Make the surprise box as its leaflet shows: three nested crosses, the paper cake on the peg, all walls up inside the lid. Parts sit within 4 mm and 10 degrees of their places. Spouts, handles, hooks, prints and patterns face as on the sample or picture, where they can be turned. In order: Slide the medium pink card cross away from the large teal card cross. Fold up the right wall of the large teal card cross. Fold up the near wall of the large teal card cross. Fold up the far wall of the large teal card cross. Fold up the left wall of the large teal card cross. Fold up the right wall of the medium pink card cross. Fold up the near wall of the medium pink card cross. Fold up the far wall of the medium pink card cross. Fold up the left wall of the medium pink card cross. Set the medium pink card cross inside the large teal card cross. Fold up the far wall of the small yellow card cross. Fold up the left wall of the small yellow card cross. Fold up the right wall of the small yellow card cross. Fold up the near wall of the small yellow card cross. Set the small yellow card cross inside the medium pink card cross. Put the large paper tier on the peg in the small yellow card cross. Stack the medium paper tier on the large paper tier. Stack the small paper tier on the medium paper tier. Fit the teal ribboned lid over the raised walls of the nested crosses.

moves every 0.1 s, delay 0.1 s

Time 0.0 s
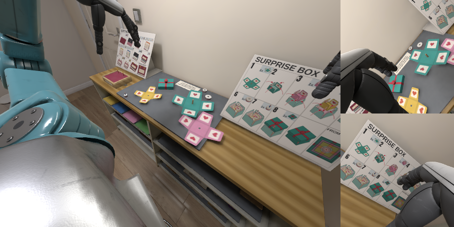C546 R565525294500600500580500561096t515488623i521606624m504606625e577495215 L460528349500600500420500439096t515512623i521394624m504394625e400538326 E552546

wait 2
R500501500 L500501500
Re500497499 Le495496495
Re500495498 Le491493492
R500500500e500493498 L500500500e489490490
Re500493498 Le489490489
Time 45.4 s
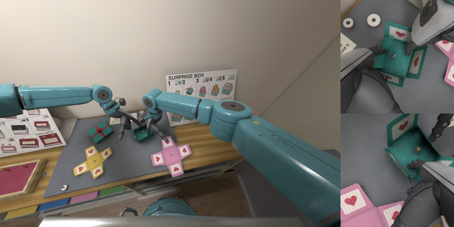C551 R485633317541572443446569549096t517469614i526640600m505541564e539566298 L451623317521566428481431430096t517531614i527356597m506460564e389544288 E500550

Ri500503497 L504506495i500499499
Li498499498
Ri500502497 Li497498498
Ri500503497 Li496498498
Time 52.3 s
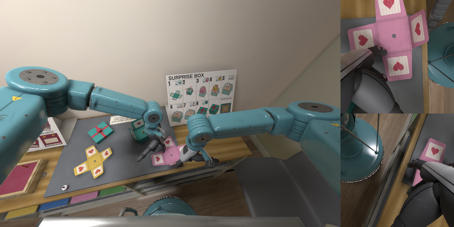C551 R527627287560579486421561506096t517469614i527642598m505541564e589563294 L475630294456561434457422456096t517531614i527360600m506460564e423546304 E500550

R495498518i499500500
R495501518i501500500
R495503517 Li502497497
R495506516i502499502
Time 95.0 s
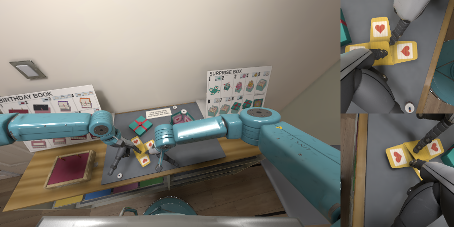C551 R491641295539590482422543545096t517469614i527646594m505541564e563573297 L449632287490572431465433435096t517530615i527360602m505460564e382554279 E500550

Ri502498503 L495488496i500498498
Ri502500500 L493487495i499498498
Ri501501498 L492491493i498498498
L489493492i499498498
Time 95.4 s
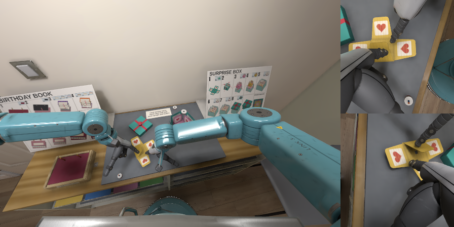C551 R491641295539590482422543545096t517469614i528646594m505541564e563573297 L447628286490572431465433435096t517530615i527360601m505460564e379552276 E500550

R501499499i499501498 L487495491
R504491497 L487495490
R508480495i498502498 L488493491i500499498
R511469493i499502498 L493485495
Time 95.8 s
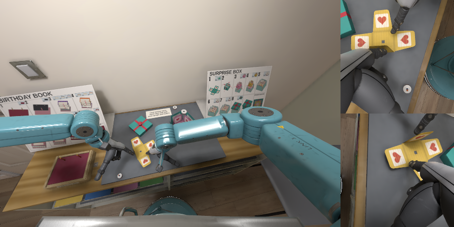C551 R492639294540590482422544545096t517469614i527645596m505541564e563572297 L442625282490572431465433435096t517530615i527358599m505460564e375551271 E500550

R512466492i500501498 L498476501499501500500
R509477491499500499500i501501499 L503466509i500498498
R504491492498500497500 L504462515499503500500i500498498
R501499490497500496500i501501498 L502470520496508500500
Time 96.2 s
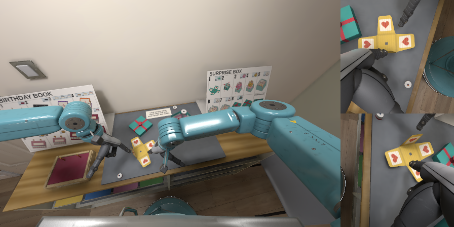C551 R496628291541589481422545545096t517469614i526645595m505541564e568567299 L441614283489572431464433436096t517530615i526359601m505460564e373547269 E500550

R500500488497500496500i500501498 L498482522493514500500i500499498
R501500486496500495500i500501498 L497490524492517500500i500499498e517493525
R501500485496500494500i500501498 L498493525493517500500e520495526
R501499486496500494500 L500495527493517500500i500498498
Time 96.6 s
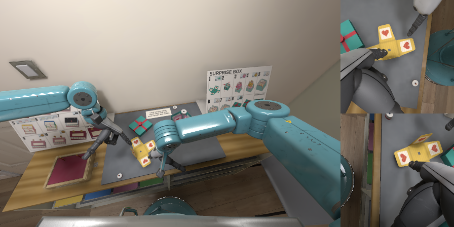C551 R497627285547585477426552542096t517469614i527644596m505541564e565567299 L440606292476565428452428450096t517530615i526360601m505460564e378543276 E500550

R500499488496500494500i500501498 L501496528493517500500i500498498
R500501489497500495500i500501498 L502498528493517500500
R501503489498500496500 L502500528493517500500i500499498
R501505490i500502498e496501500 L503502526493517500500i500499498
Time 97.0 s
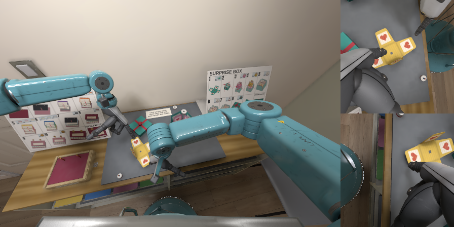C551 R497627280553581473430559540096t517469614i526643598m505541564e560568299 L440605304459558430442424471096t517530615i526358599m505460564e389543287 E500550

R501506492499500499500i500502498 L503504525493517500500
R500504496 L504510525494515500500i500498498
L505517524495512500500i500498498
R500500500i500501498 L504524517497508500500
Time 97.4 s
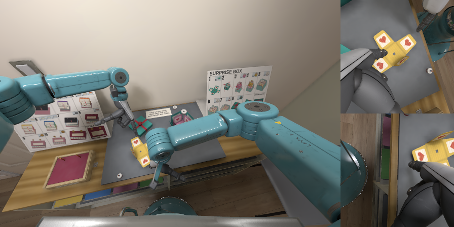C551 R497629277554579472431561539096t517469614i526644597m505541564e559568299 L441607315444551435438422492096t517530615i526359600m505460564e402546296 E500550

L503527510i500499498
L501519504i500499498
Ri500499501 L500508501
Li500498498
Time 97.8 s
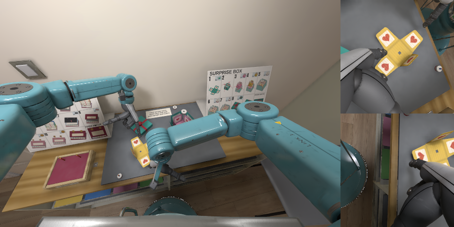C551 R497629277554579472431561539096t517469614i526645595m505541564e559568299 L442616319441550437438422497096t517530615i526359600m505460564e410552299 E500550

Li500498498
hold
R499503500 L500505499i501499498
R497508500 L501515496i501499498e502504500
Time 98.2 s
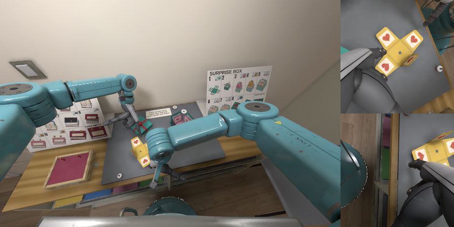C551 R497629277554579472431561539096t517469614i526643597m505541564e559568299 L442616319440550437438422496096t517530615i526358599m505460564e410552299 E500550

R495512499 L502525492
R493514500 L503530489i500498498
R493513501 L502529488i500498498
R494510504 L502524490
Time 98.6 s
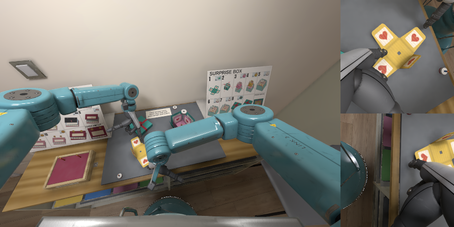C551 R495634277554579472431561539096t517469614i526643597m505541564e557571298 L443626315440550437438422496096t517530615i527359600m505460564e411556299 E500550

R494505506 L501516493i500499498
R494502508 L501508497i500499498
R495500508i501500500 Li499498498
R497497506i501501499 Li498498498
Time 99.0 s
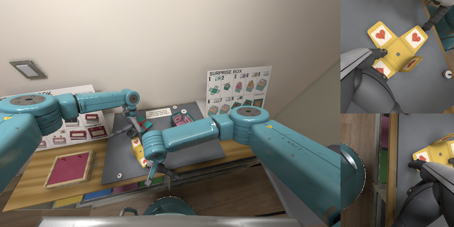C551 R493636280554579472431561539096t517469614i527642598m505541564e555572298 L443631313441551437437423495096t517530615i527359600m505460564e411559298 E500550

R497495505i499502498 L499503499499501502500
R497492506i497504496 Li497498498
R496490508
R494487511i497502498
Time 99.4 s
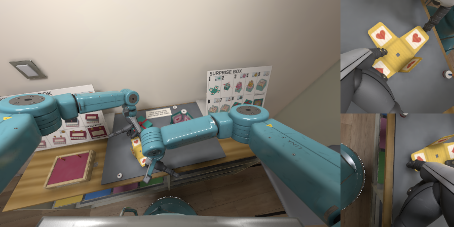C551 R492633282554579473430561538096t517469614i528643598m505541564e554571298 L443631313442552438436423496096t517530615i527359600m505460564e410559298 E500550

R493487512i496501498
R492489514
R491492515i498501498
R490495515i501500499
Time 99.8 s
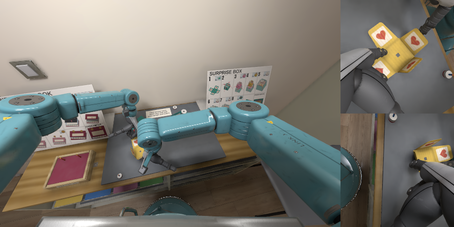C551 R489629286554580472431561539096t517469614i524644596m505541564e552568299 L443631313442552438436423496096t517530615i527359600m505460564e410559298 E500550

R491496514i502500501
R492498513i502499501
R492500513i501499501e493505497
R492503513i501501499e493508495
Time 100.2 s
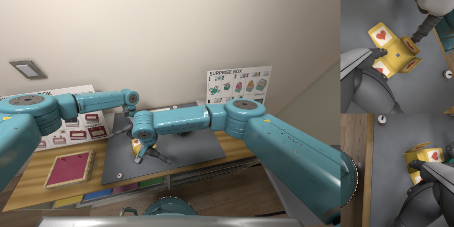C551 R485627292554579472431561539096t517469614i526643597m505541564e549566300 L443631313442552438436423496096t517530615i527359600m505460564e410559298 E500550

R492506512i501501499e493506496
R493508512i501501499
R494510510i500501499
R496513507i499500500
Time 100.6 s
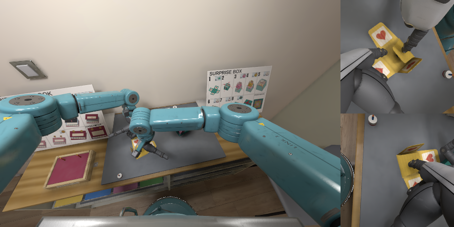C551 R482630298554579472431561539096t517469614i527644596m505541564e545569298 L443631313442552438436423496096t517530615i527359600m505460564e410559298 E500550

R497512504i499500500
Ri500501499
Ri500500499
Ri500501498
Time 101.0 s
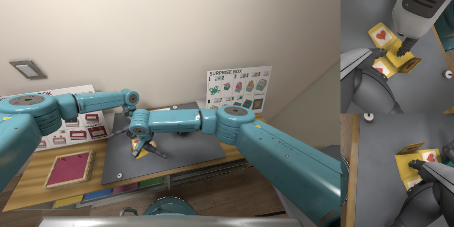C551 R481633298554579472431561539096t517469614i527645596m505541564e543570297 L443631313442552438436423496096t517530615i527359600m505460564e410559298 E500550

Ri500501498
Ri500499501
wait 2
Ri500499502
Ri500499502
R501497499
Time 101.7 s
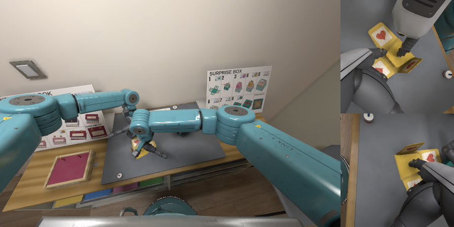C551 R481633299554580472431561539096t517469614i527644596m505541564e544570297 L443631313442552438436423496096t517530615i527359600m505460564e410559298 E500550

R503490497
R504487494i500500499
R505489492i500501499
R506492490i500500499
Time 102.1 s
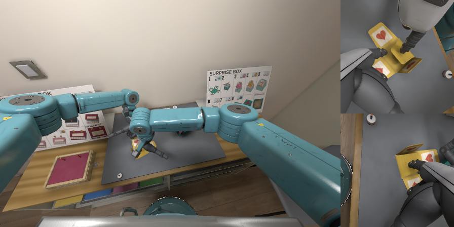C551 R482630297554580473431560539096t517469614i527643597m505541564e545569298 L443631313442552438436423496096t517530615i527359600m505460564e410559298 E500550

R508494488
R509495486i500500499 L499497501
R509495486i500501500 L498487505
R507489490i500499502 L498475511
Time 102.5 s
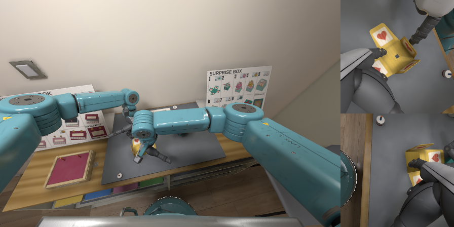C551 R486627291554580473431561539096t517469614i527644596m505541564e549569298 L443630313441551437437423496096t517530615i525358599m505460564e410559298 E500550

R504479496i500499501e504484506 L497466515i501499498
R504469502499500501500i500501499e506478509 L494471513501500500500i503499498
R507462508497500503500i500501499e512478509 L489487508504500499500i504499498
R513468514494499506500 L483502504508499498500i504499498e480492493
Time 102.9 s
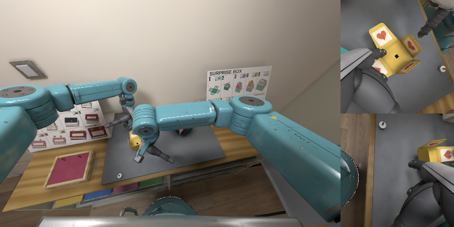C551 R488617290553580472430560539096t517469614i527644596m505541564e551564300 L441619318441552438437422495096t517530615i526358600m505460564e410554299 E500550

R519483520491499510500i500501499 L477508504511499497500i503499498
R521503522489498512500 L475509503513499496500i501498498
R520518522489498512500 L476511502514498495500i498498498
R515528517491499509500i500501498e522525488 L479511502512498496500i497498498
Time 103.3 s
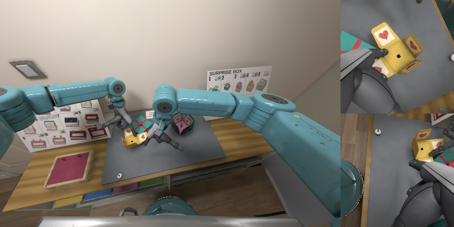C551 R495613298542583463421553530096t517469614i527645595m505541564e564562301 L432622320444564447434427482096t517530615i529359600m505460564e400551294 E500550

R509533510i500501498e510524489 L482512504507499498500i497498498
R504528504 L487510505504500499500i497498498
R501514501i500501498 L493506503
R500504500 Li500499498
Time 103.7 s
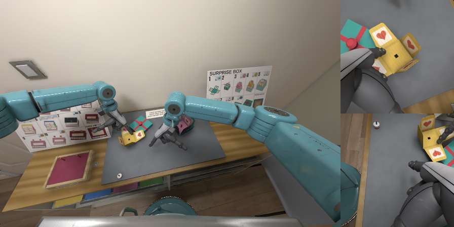C551 R498624301537583458418550526096t517469614i527644596m505541564e570571297 L425627322447571453432432474096t517530615i525357597m505460564e392551289 E500550

Ri500501498 Li502499498
Ri500502498 Li504499498
Ri500502498
Li503501500
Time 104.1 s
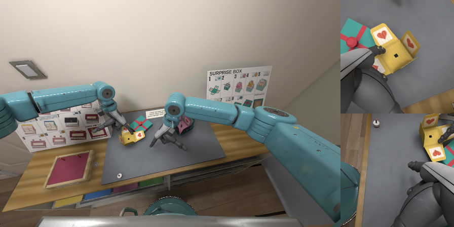C551 R498624301537583458418550526096t517469614i527643598m505541564e570571297 L425627322447571453432432474096t517530615i527356595m505460564e392552289 E500550

Li501502502
Ri500501498 Li500501502
Ri500501498 Li497501501
Ri500501499 Li496501501
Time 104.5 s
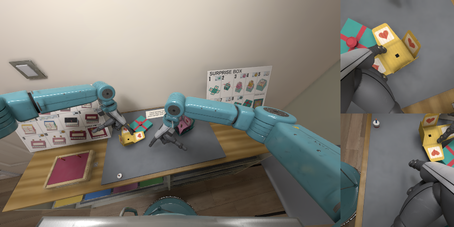C551 R498624301537583458418550526096t517469614i527645595m505541564e570571297 L425627322447571453432432474096t517530615i529357597m505460564e392552289 E500550

Ri500498502
Li497501501
Ri500500501 Li499501502
Ri500500501 Li501501502
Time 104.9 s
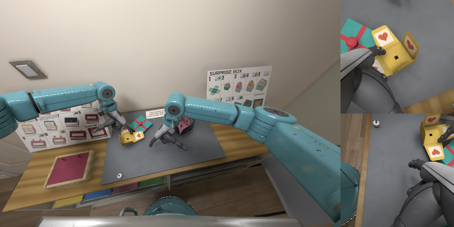C551 R498624301537583458418550526096t517469614i527643597m505541564e570571297 L425627322447571453432432474096t517530615i524358598m505460564e392552289 E500550

Ri500500501 Li503501501
Ri500500499 Li504499498
Ri500501498 Li504497497
Ri500501498 Li503497496
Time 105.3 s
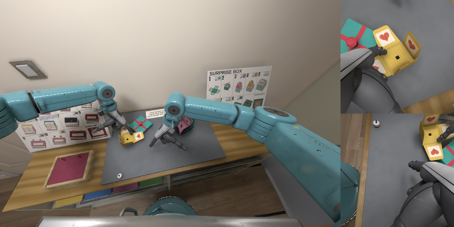C551 R498624301537583458418550526096t517469614i527643597m505541564e570571297 L425627322447571453432432474096t517530615i528358598m505460564e392552289 E500550

Ri500502498 Li500497497
Ri500502498 Li498499498
Li497498498
Ri500501498 Li497498498
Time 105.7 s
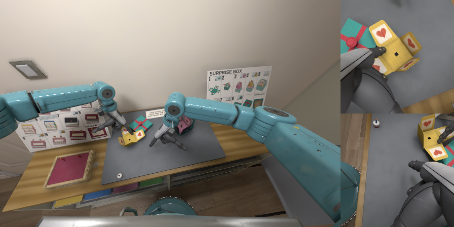C551 R498624301537583458418550526096t517469614i527644597m505541564e570571297 L425627322447571453432432474096t517530615i528356596m505460564e392552289 E500550

Li497498498
Li498499498
Ri500501498 Li500499498
Ri500502498 Li503499498
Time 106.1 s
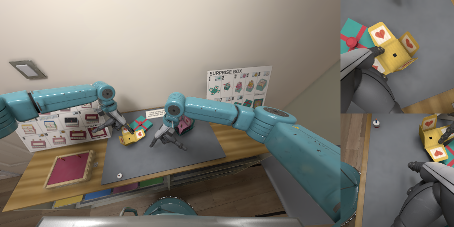C551 R498624301537583458418550526096t517469614i526642598m505541564e570571297 L425627322447571453432432474096t517530615i525354594m505460564e392552289 E500550

Ri500502498 Li503502502
Li503503504
Li502503503
Ri500501498 Li501502502
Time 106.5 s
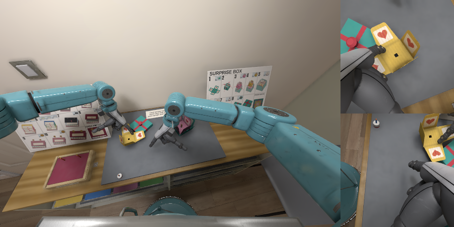C551 R498624301537583458418550526096t517469614i526644597m505541564e570571297 L425627322447571453432432474096t517530615i528356596m505460564e392552289 E500550

Li500502502
Li498501502
Ri500499501 Li496501501
Li496501501
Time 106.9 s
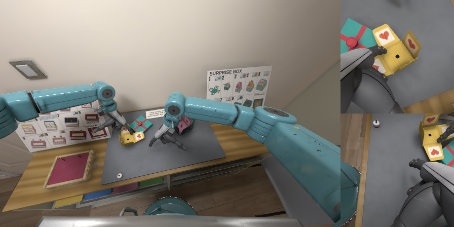C551 R498624301537583458418550526096t517469614i527645595m505541564e570571297 L425627322447571453432432474096t517530615i527358598m505460564e392552289 E500550

Li497499499
Li499500500
Li502500500
Li504500500
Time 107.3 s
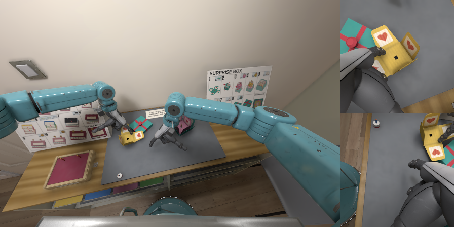C551 R498624301537583458418550526096t517469614i526643597m505541564e570571297 L425627322447571453432432474096t517530615i524358598m505460564e392552289 E500550

hold
Li503499499
hold
Li500499499
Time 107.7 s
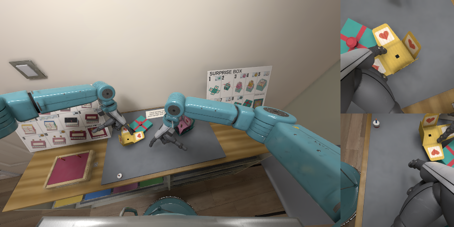C551 R498624301537583458418550526096t517469614i526643597m505541564e570571297 L425627322447571453432432474096t517530615i528357597m505460564e392552289 E500550

Li498499498
Li497499498
Li496499499
Li497501501
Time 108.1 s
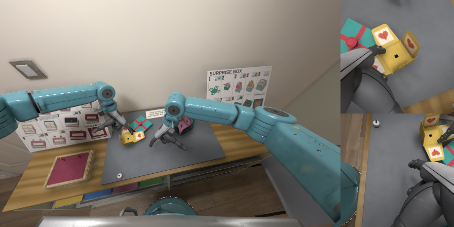C551 R498624301537583458418550526096t517469614i526643597m505541564e570571297 L425627322447571453432432474096t517530615i526356596m505460564e392552289 E500550

hold
Li501501502
Li503501502
hold
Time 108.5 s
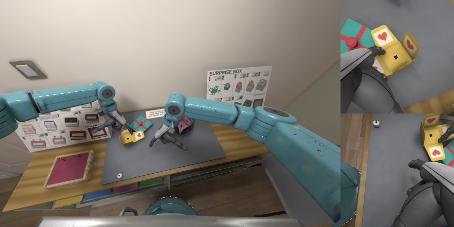C551 R498624301537583458418550526096t517469614i526643597m505541564e570571297 L425627322447571453432432474096t517530615i525357597m505460564e392552289 E500550

Li503501500
Li503499498
hold
Li500498498
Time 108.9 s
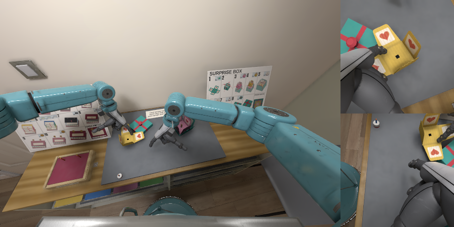C551 R498624301537583458418550526096t517469614i526643597m505541564e570571297 L425627322447571453432432474096t517530615i529357597m505460564e392552289 E500550

Li497500500
Li496501501
hold
Li497501501
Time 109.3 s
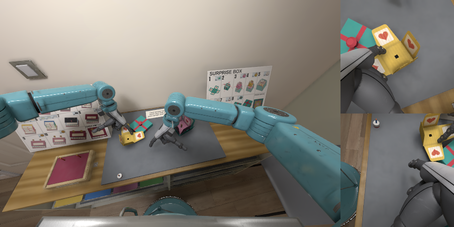C551 R498624301537583458418550526096t517469614i526643597m505541564e570571297 L425627322447571453432432474096t517530615i526357597m505460564e392552289 E500550

Li499501502
Li500501502
Li503501502
Li504499499
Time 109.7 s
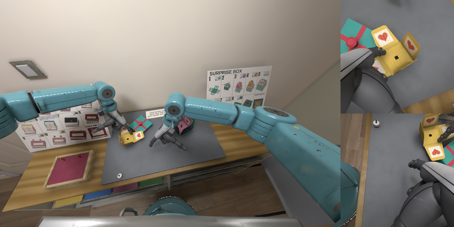C551 R498624301537583458418550526096t517469614i526643597m505541564e570571297 L425627322447571453432432474096t517530615i525358599m505460564e392552289 E500550

Li504499498
hold
Li500499498
Li498498497
